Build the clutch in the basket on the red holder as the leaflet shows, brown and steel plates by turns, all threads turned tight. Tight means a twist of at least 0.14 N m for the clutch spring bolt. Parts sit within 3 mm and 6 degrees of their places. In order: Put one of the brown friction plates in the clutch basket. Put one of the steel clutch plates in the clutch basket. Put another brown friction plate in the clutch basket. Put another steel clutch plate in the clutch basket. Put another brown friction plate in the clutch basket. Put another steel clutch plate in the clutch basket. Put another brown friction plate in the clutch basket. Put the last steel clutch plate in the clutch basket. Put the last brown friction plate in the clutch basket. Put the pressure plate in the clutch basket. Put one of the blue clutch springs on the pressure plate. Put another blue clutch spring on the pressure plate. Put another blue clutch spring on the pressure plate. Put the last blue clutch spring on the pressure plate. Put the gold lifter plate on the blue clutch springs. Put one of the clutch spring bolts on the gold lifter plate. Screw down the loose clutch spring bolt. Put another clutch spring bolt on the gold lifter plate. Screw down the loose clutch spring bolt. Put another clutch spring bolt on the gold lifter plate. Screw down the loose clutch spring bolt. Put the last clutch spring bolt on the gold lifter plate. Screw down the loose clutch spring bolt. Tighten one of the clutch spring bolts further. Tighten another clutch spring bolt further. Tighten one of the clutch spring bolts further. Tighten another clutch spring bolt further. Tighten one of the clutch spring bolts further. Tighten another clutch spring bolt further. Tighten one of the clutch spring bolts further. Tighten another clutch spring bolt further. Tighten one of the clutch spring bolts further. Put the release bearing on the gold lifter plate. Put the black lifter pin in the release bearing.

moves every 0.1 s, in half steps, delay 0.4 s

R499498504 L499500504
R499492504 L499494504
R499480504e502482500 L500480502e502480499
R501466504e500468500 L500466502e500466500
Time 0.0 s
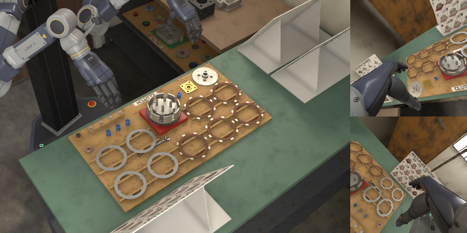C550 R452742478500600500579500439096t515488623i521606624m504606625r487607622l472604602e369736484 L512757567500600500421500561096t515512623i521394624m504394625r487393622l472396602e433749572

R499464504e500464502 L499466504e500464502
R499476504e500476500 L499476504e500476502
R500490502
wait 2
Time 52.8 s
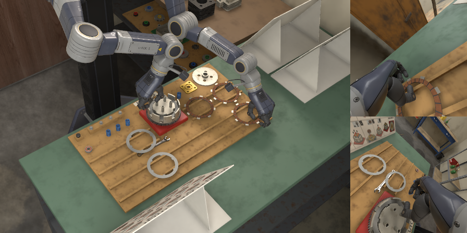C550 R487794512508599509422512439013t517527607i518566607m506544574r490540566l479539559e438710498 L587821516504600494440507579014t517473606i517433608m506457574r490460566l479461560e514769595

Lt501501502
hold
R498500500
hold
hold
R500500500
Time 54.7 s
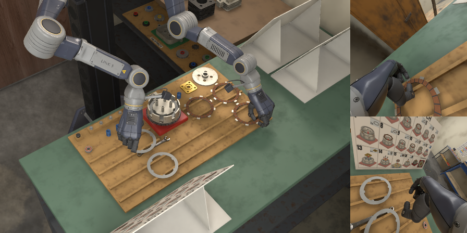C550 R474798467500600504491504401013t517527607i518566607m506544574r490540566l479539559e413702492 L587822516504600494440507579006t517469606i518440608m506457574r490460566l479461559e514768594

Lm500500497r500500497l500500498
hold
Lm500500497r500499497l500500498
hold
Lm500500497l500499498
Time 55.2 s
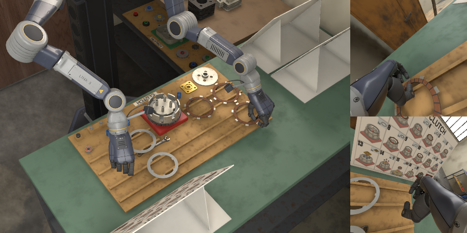C550 R469802451500600500521501402013t517527607i518566607m506544574r490540566l479539559e400706492 L587822516504600494440507579005t517468606i518439609m507457569r490460561l479460555e514769594

hold
Lm500499498r499499499
hold
R501498504 Lm500499499r500499499l500499499
hold
hold
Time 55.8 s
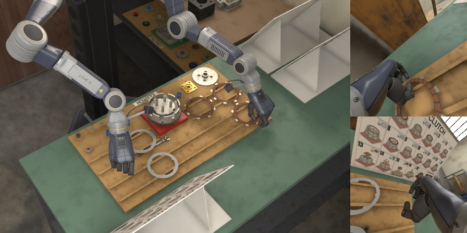C550 R470802451500600500521500402013t517527607i518566607m506544574r490540566l479539559e400706492 L587822516504600494440507579005t517468606i518439609m507456563r490459557l478459552e514768594

hold
L500494502
L498484501
L485468501
R500498502 L467456500
L442448501
L424446500
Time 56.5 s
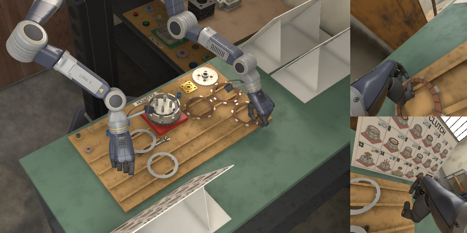C550 R470802451500600500521500402013t517527607i518566607m506544574r490540566l479539559e400706492 L587821516504600494440507579006t518468606i518440609m507455563r490458556l478458551e514768594

L418446499
L416448498
L416448498
L416448498
L414448498t499495497i502507496r499499499
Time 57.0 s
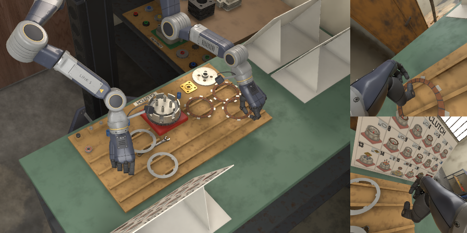C550 R470802451500600500521500402013t517527607i518566607m506544574r490540566l479539559e400706492 L578811515505600494440508579006t518468607i518440609m507455563r490458556l478458551e507773598

L412452497
L410462497
L406474498
L404486498
L402494497
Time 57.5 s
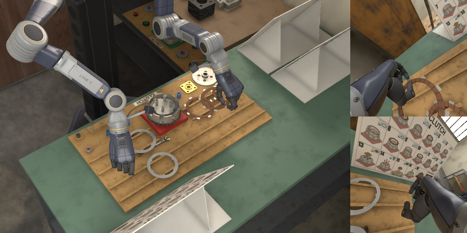C550 R470802451500600500521500402013t517527607i518566607m506544574r490540566l479539559e400706492 L552796514505600494440508579006t519468607i518440608m507455563r490458556l478458551e499776601

L402498499
L405500500
L418504499
L435508499
L465506502
